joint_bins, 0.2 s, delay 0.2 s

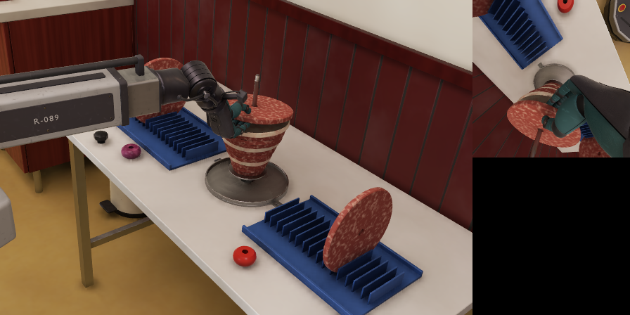R joints 29 91 53 18 -53 150, 685 -299 253, 97 -11 -20, -20 -1 -98, 19, tips 13 29 122, 19 63 122, 4 63 123, -14 64 120, -28 70 108. Torso joints 632. Base. Camera -418 -869 886, 76 40 -52, 51 -86 7

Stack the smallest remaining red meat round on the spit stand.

130 127 122 129 127 126 90 129 129 128 129 129 128 128 129 129 129 129 127 127 129 128 128 128 128 128
